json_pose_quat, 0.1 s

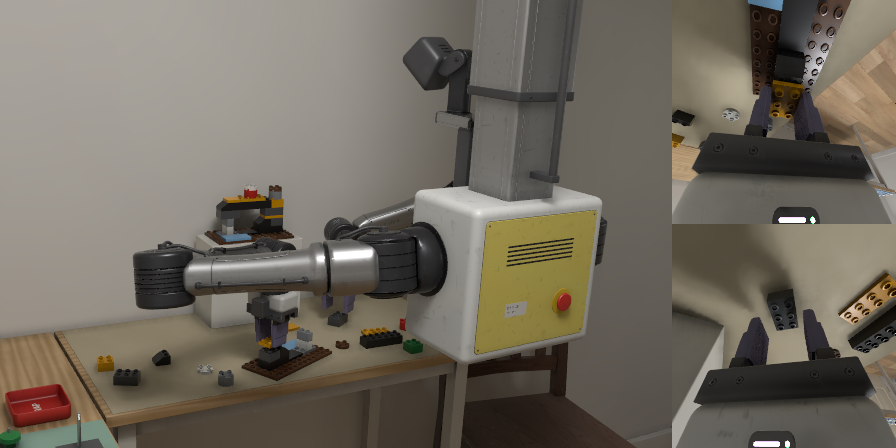R 535 8 48, 0 0 -100, -85 -52 0, 45. L 365 277 71, 0 0 -100, -93 -38 0, 31. Base. Camera -1098 1057 734, 82 -52 -24, -52 -85 5
{"right": {"position": [0.535, 0.008, 0.048], "rotation": [0.001, 0.871, -0.491, -0.001], "gripper": 0.045}, "left": {"position": [0.365, 0.277, 0.071], "rotation": [0.001, 0.830, -0.558, 0.000], "gripper": 0.031}, "base": [0.000, 0.000, 0.000]}

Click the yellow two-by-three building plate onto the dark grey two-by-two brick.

{"right": {"position": [0.536, 0.008, 0.049]}, "left": {"position": [0.365, 0.276, 0.065], "rotation": [-0.001, 0.835, -0.551, -0.003], "gripper": 0.000}}
